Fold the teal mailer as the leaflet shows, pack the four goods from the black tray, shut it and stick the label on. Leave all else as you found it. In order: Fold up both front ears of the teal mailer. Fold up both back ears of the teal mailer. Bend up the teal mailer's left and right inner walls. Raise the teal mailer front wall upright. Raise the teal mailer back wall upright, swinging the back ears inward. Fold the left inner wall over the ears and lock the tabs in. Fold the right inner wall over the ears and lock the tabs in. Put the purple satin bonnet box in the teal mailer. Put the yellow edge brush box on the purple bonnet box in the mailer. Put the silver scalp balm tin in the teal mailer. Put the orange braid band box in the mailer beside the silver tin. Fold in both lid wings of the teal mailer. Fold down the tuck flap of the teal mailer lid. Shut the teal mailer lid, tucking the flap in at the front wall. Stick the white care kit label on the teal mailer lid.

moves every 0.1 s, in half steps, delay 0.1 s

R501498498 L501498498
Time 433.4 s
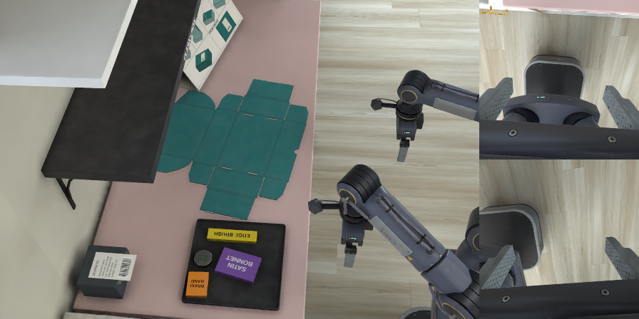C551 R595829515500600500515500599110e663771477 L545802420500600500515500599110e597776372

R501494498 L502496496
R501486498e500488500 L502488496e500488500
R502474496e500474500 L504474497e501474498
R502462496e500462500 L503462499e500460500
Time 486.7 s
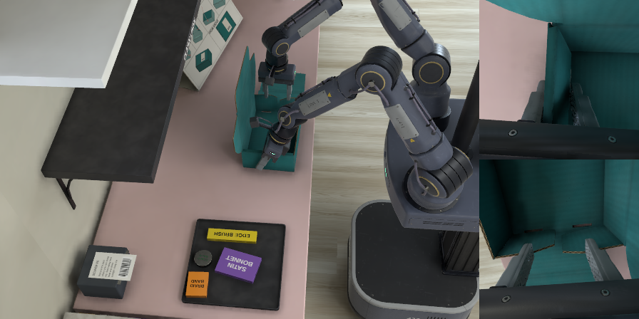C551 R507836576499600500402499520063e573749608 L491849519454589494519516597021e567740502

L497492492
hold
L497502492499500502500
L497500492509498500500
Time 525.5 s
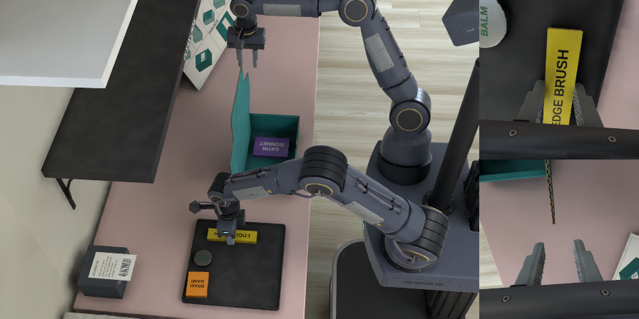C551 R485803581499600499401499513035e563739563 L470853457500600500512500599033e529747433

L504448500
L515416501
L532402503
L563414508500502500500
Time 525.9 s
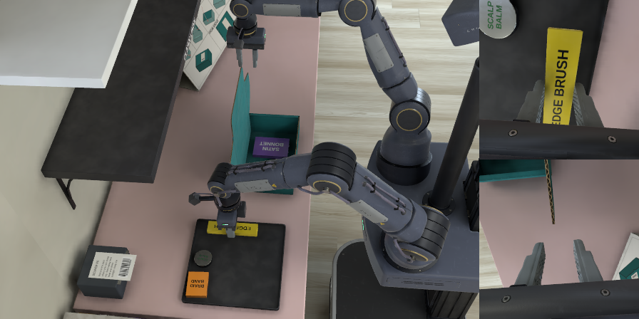C551 R485803581499600499401499513035e563739563 L471841458500600500512500599033e533743432

L595434518
L606458535
L598470554
L575484582
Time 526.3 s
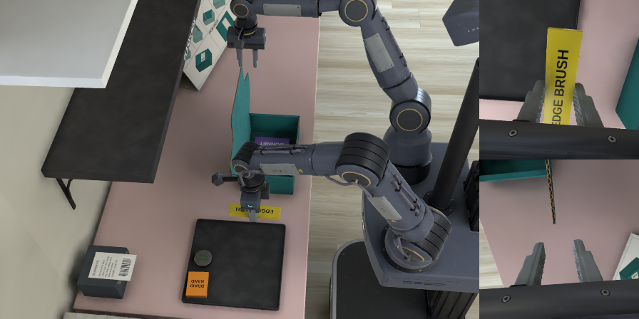C551 R485803581499600499401499513035e562739563 L489828463499600500513500599033e547732428

L549492605
L529498617500502500500e494510571
L522498618
L518500618
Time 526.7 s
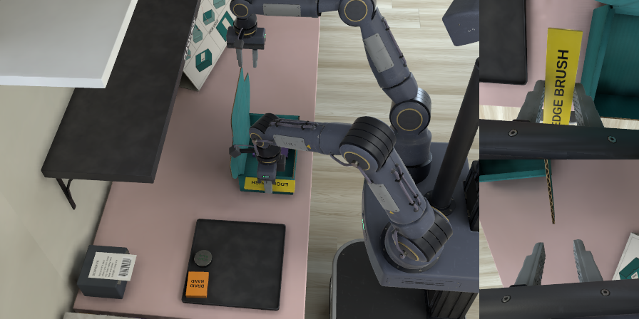C551 R485803581499600499401499513035e562739563 L498827485499600500513500599033e551731437

L511500621
L508502619501502498500
L504502622
L502504621
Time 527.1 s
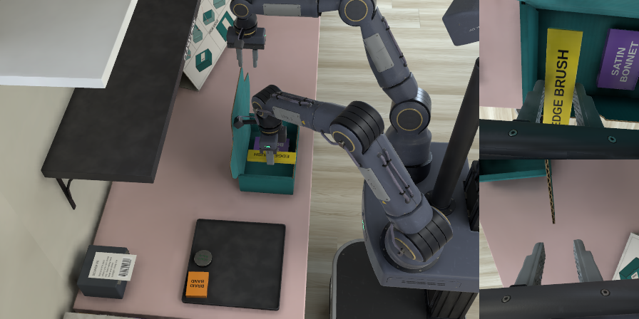C551 R485803581499600499401499513035e562739563 L500827511500600499514501599033e548737454

L502504616
L502502600
L501500575
L502500539
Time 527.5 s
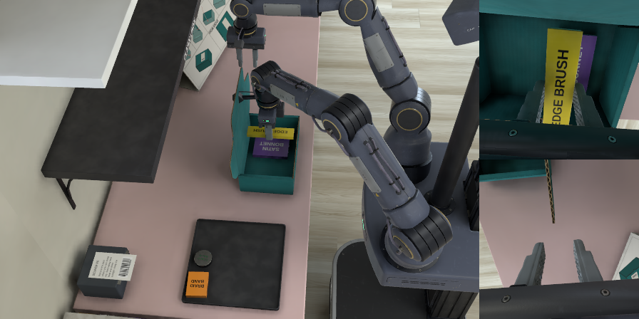C551 R485803581499600499401499513035e562739563 L500828533500600499514501599033e545748471

L502500513
L501498498
hold
hold
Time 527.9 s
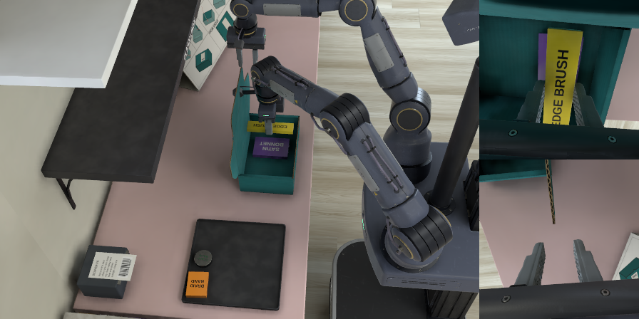C551 R485803581499600499401499513035e562739563 L500828537500600500514500599033e545752475

hold
hold
L500498496
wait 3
L503522499
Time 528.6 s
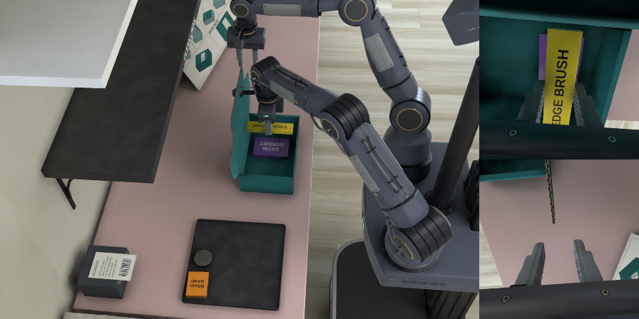C551 R485803581499600499401499513035e562739563 L500828537500600500514500599033e545752475

L504550497
L504580497
L502590496
L501576498
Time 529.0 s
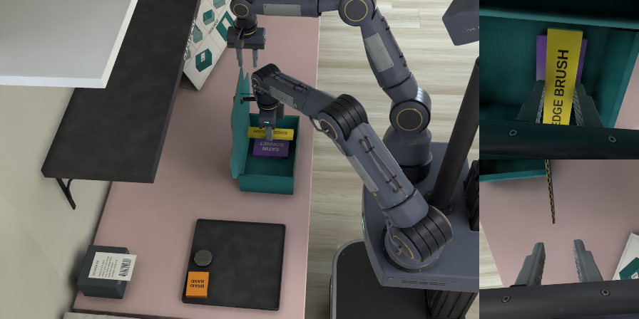C551 R485803581499600499401499513035e562739563 L500838537500600500514500599033e544754476

L501546498
L503520499
L504508497500500500510
hold
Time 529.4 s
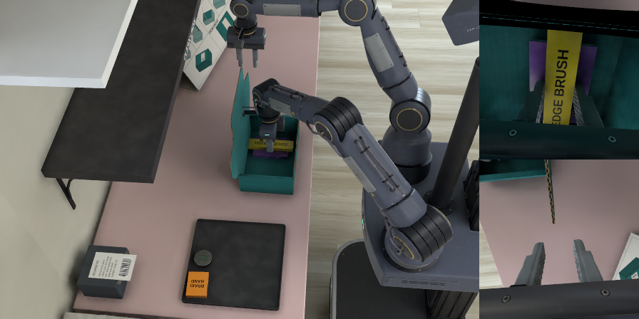C551 R485803581499600499401499513035e562739563 L500849537500600500514500599033e542758478

hold
hold
hold
hold
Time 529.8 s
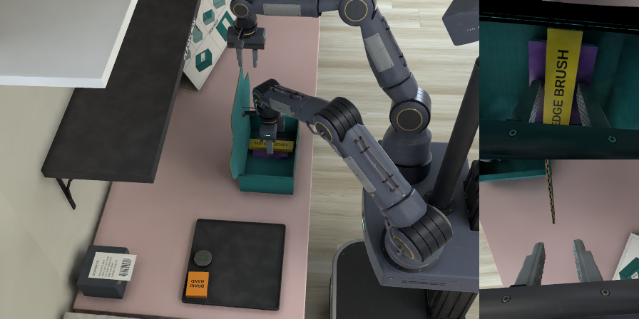C551 R485803581499600499401499513035e562739563 L500850537500600500514500599043e542758479

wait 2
L501464498
L500428496
L500394487
L499388468
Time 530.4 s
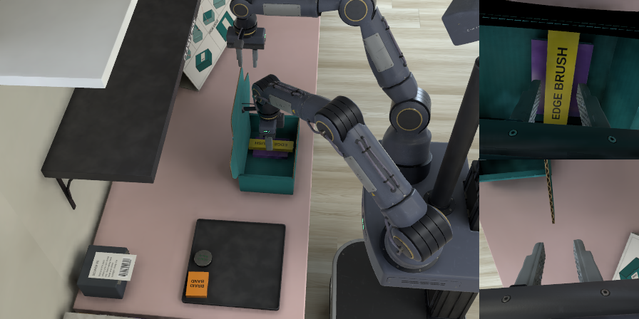C551 R485803581499600499401499513035e562739563 L500843537500600500514500599043e543756477

L493412427
L490454389500500500516
L486482366500504500500
L486494362500510500500
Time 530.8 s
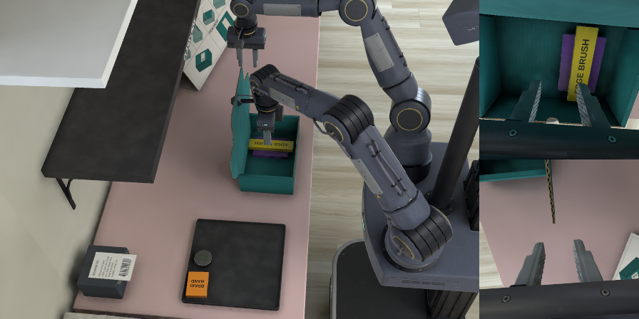C551 R485803581499600499401499513035e562739563 L499826523500600500514500599043e546744465

L488500363500516500500
L486498362500518500500
L487498365498518499500
L485498364497518501500
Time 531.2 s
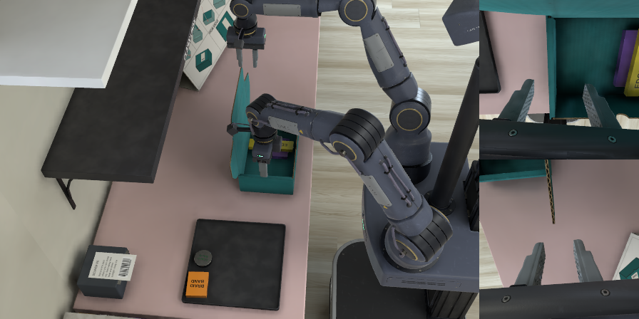C551 R485803581499600499401499513035e562739563 L496825495500600501524499597059e548734445

L481500368500518500500
L468504371500520500500
L439512387500520500500
L412518409498518499500
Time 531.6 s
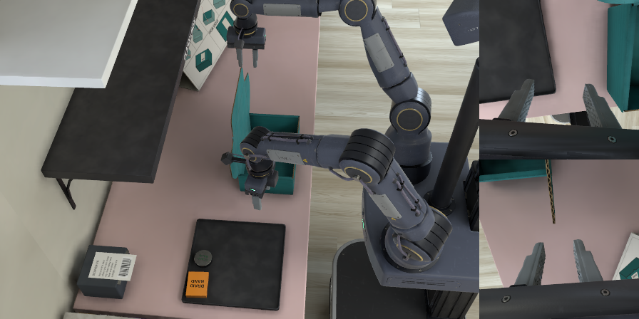C551 R485803581499600499401499513035e562739563 L492826467500600501537499593059e550731428

L390524425498518499500
L384526437499518502500
L382526441499520502500
L387524443499520502500
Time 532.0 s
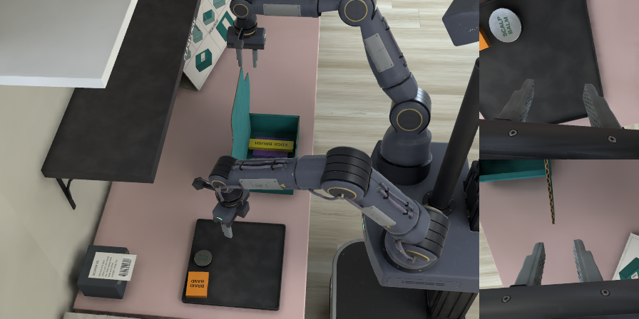C551 R485803581499600499401499513035e562739563 L471830451501600500549500587059e537739424

L407520454499518502500
L430516466501516503500
L462508482501512503500
hold
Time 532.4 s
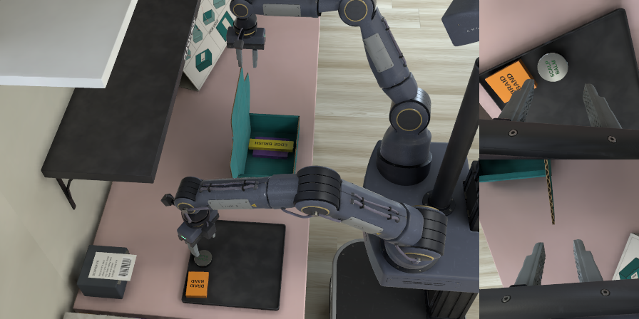C551 R485803581499600499401499513035e563739563 L451835441500600500560500580059e524752423

L500498500
hold
L501506498
L503540499
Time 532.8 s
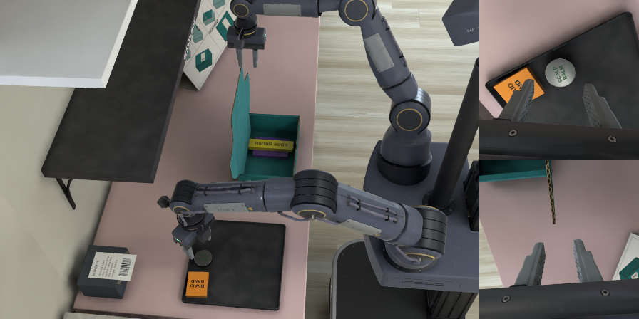C551 R485803581499600499401499513035e563739563 L449835440500600500562500579059e523754423

L507574499
L508578497
L505558498500500500497
L503534499
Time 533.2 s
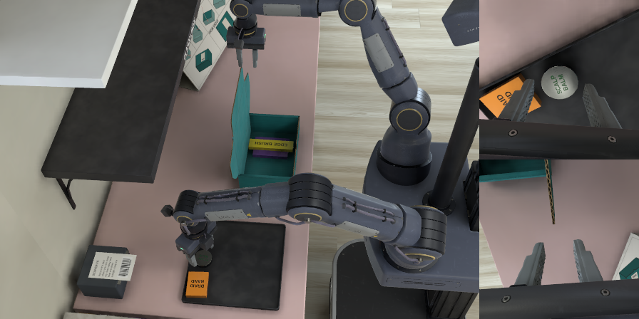C551 R485803581499600499401499513035e563739563 L450847440500600500562500579059e520757423

L503518499
L503506499500500500497
L503502499500500500497
L501498498500500500497
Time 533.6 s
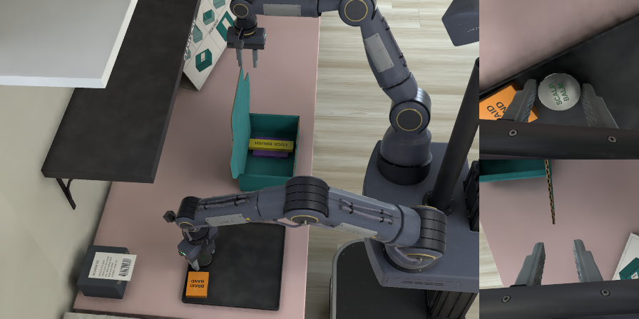C551 R485803581499600499401499513035e563739563 L450853440500600500562500579054e519759423

L501498498500500500497
L503498499500500500497
L503498499500500500497
L503498499502500501497
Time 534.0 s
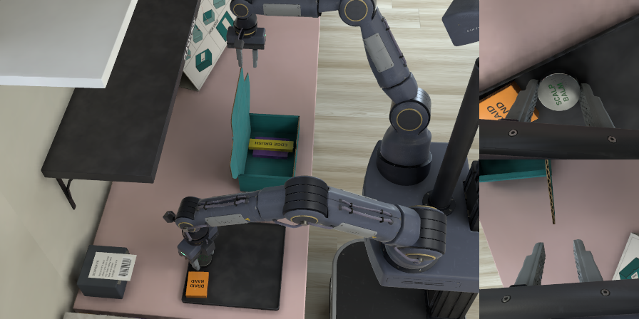C551 R485803581499600499401499513035e563739563 L450853439500600500562500579049e519759423

hold
hold
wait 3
L500498500500500500497
L502498501
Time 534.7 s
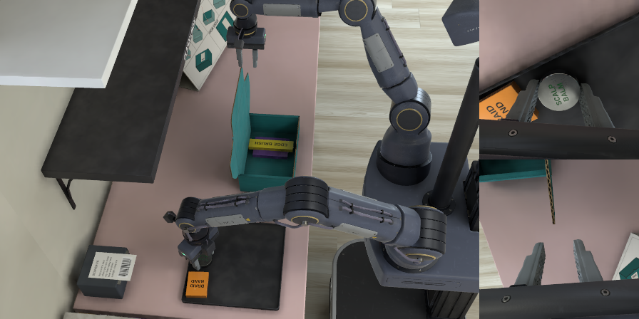C551 R485803581499600499401499513035e563739563 L450853439500600501562500579048e519759423

hold
hold
hold
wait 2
L503476499
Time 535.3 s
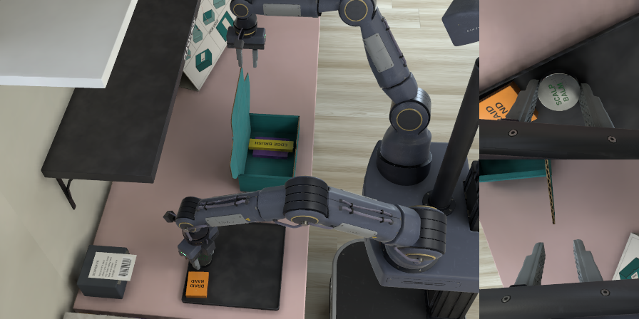C551 R485803581499600499401499513035e563739563 L450853440500600500562500579048e519759423

L506448501500498500500
L519414510499492502500
L542398520500486500500
L578418536500478500500
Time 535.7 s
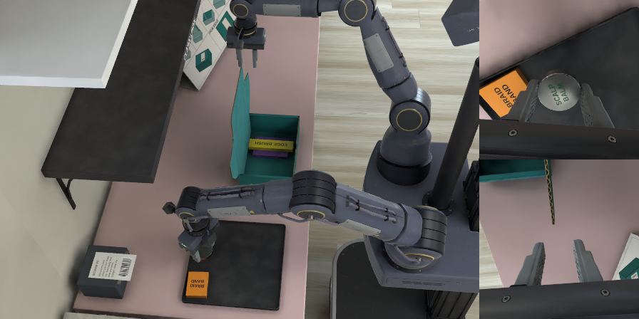C551 R485803581499600499401499513035e563739563 L452840441499600500559500581048e523754423

L606448551500474500500
L624470560498472499500
L625476563499472497500
L621480570501472498500
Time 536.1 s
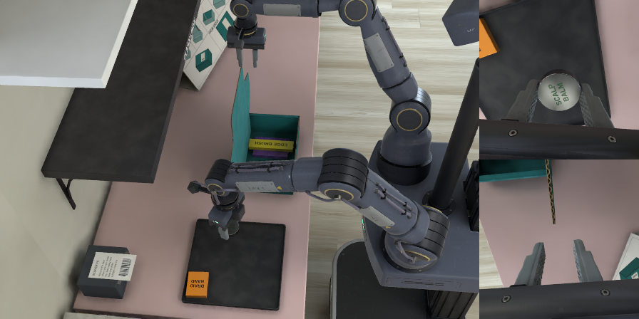C551 R485803581499600499401499513035e563739563 L474830452499600500543501590048e538739425

L609482580500472500500
L584486598500472500500
L558492618501472498500
L539498633501476498500
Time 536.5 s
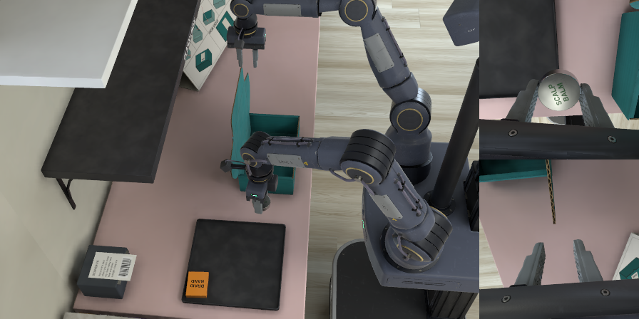C551 R485803581499600499401499513035e562739563 L493827471499600500524501597048e550731429

L532500637501484498500
L539502633500492500500
L548504624e508518583
L549504600502500501500
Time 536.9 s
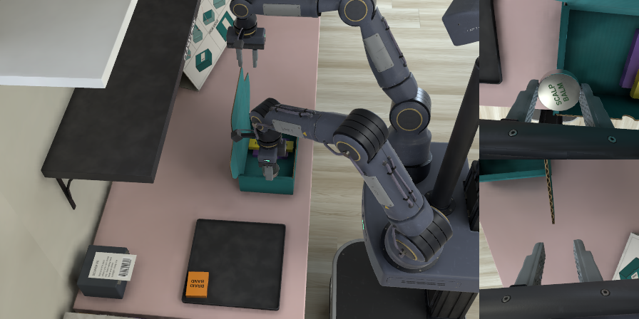C551 R485803581499600499401499513035e562739563 L501827499500600499514501599048e549734445

L542504567
L527502534
hold
L501498498
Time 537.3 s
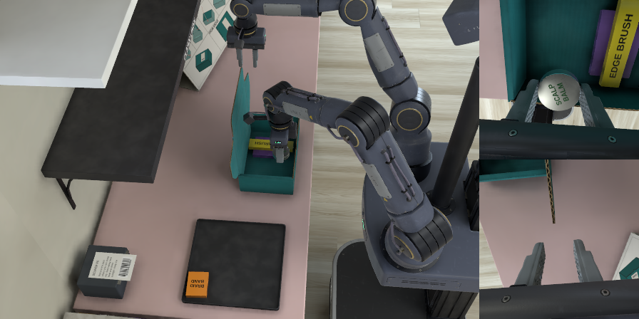C551 R485803581499600499401499513035e562739563 L507828512500600500514501599048e551736456

hold
hold
hold
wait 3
L497522496
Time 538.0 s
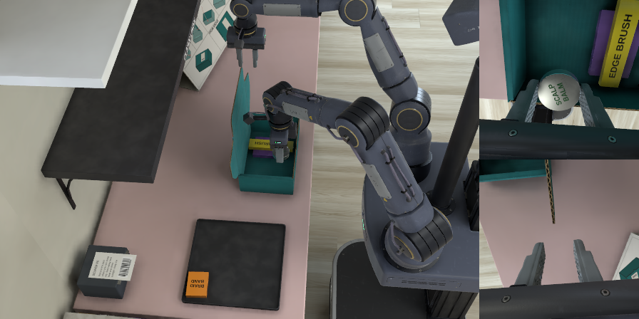C551 R485803581499600499401499513035e562739563 L507828512500600500514500599048e551736456

L493548496
L495564497
L499566497
L502570496
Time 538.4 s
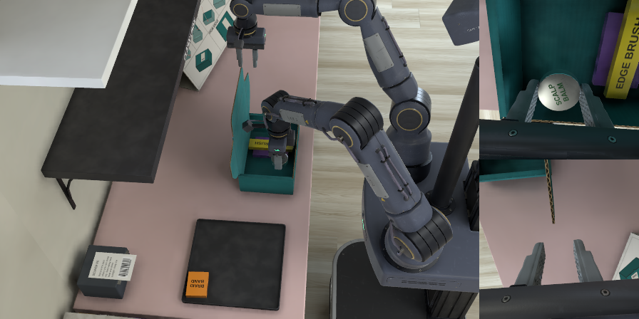C551 R485803581499600499401499513035e562739563 L506838511500600500514500599048e549738458

L502568496
L502554496
L501536498
L501520498
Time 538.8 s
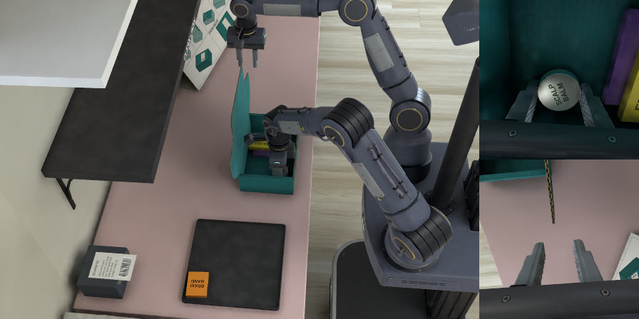C551 R485803581499600499401499513035e562739563 L506851511500600500514500599048e545743463

L501508498500500500510
hold
hold
hold
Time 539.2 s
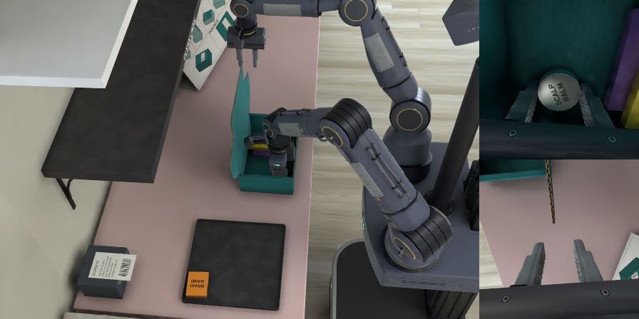C551 R485803581499600499401499513035e562739563 L506853511500600500514500599049e544744464

hold
hold
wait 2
L503466499
L502430496
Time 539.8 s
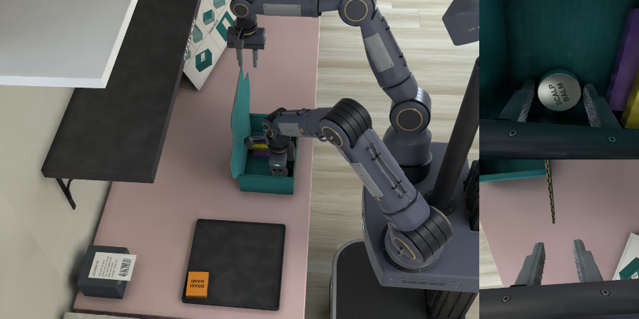C551 R485803581499600499401499513035e562739563 L506853511500600500514500599058e544744464

L500396496
L498386486
L489398456
L479430419500496500511
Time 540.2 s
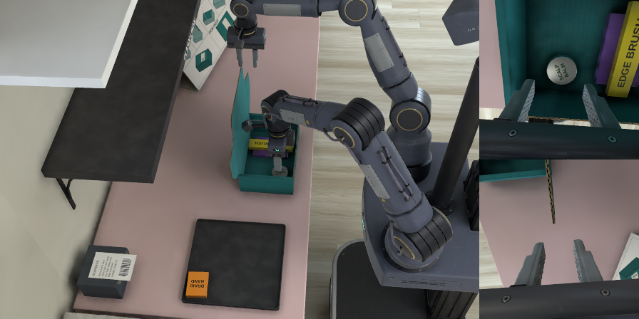C551 R485803581499600499401499513035e562739563 L506832510500600500514500599058e549737457

L471462388500482500500
L469486378500466500500
L468498375500454500500
L467500374500444500500
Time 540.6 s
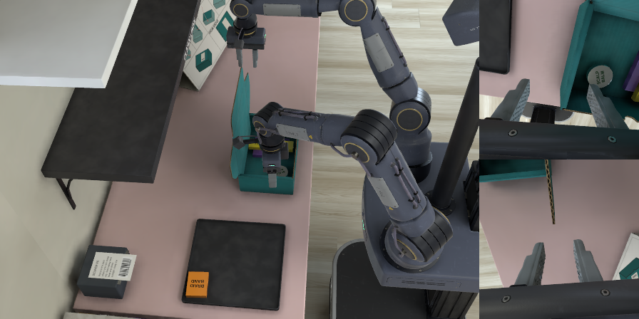C551 R485803581499600499401499513035e562739563 L500825487500600500498500600069e552731442

L461502376500440500500
L453504383498442499500
L437510392498440499500
L420514402500440500500
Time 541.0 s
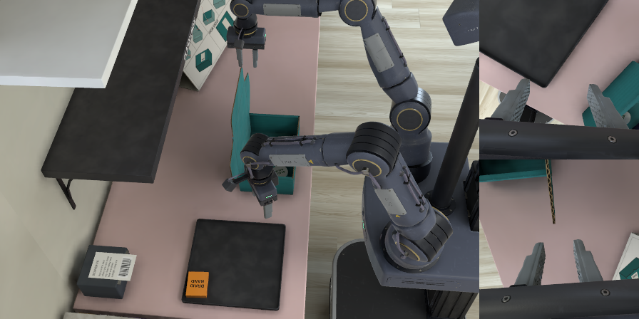C551 R485803581499600499401499513035e562739563 L491826462500600500457500590069e553729432

L410518412500440500500
L408518418499442502500
L406518421499442502500
L403520418499440502500
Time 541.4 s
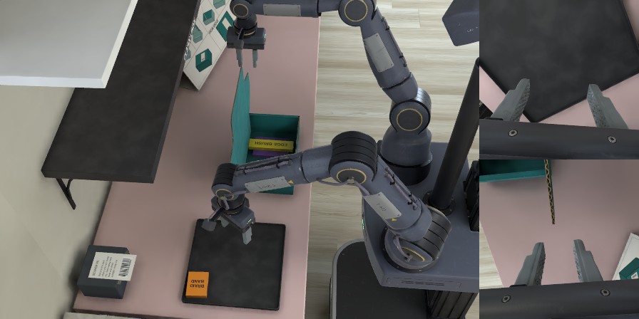C551 R485803581499600499401499513035e562739563 L472830444500600500424500565069e543735431

L403520418500440500500
L406520421500440500500
L421516431499440502500
L441512449499446502500
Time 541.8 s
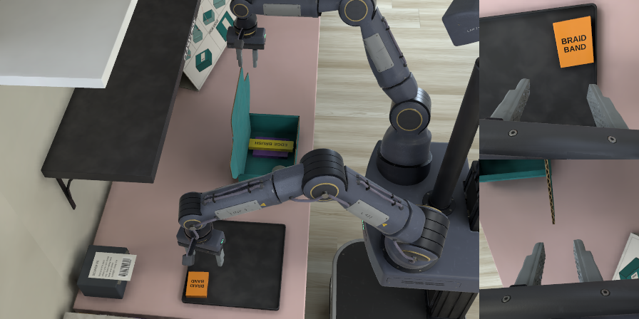C551 R485803581499600499401499513035e563739563 L453834427501600500403501526069e528747431

L471504474501466503500
hold
L500498500
hold
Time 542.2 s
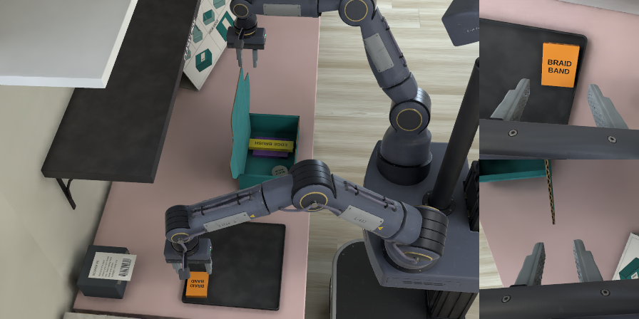C551 R485803581499600499401499513035e563739563 L447835422500600500400500505069e522754429

hold
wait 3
L504498502
hold
hold
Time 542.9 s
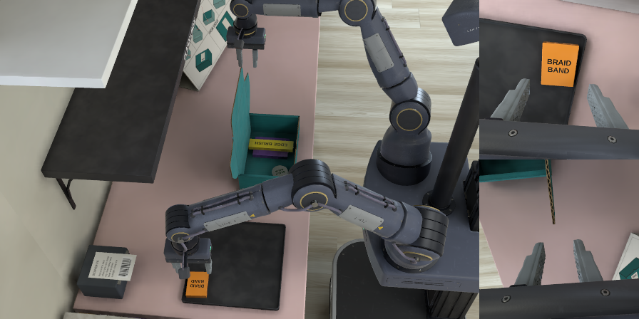C551 R485803581499600499401499513035e563739563 L447835423500600500400500506069e522754430

hold
L503534499
L503566499
L504576497
